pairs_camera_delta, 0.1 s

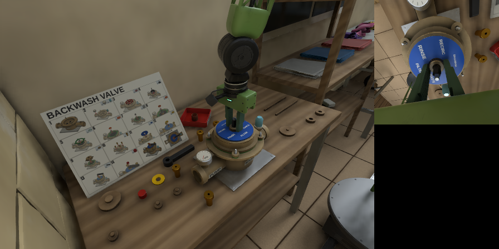R 153 11 640, 11 81 57, -60 -40 69, 31. Base. Camera 529, -11 -81 -57

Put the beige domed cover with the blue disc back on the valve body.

position x=+0 y=-1 z=-1 rotation rx=+0.0 ry=+0.0 rz=+0.1 grip=-13 | base forward=+0 left=+0 turn_left=+0.0
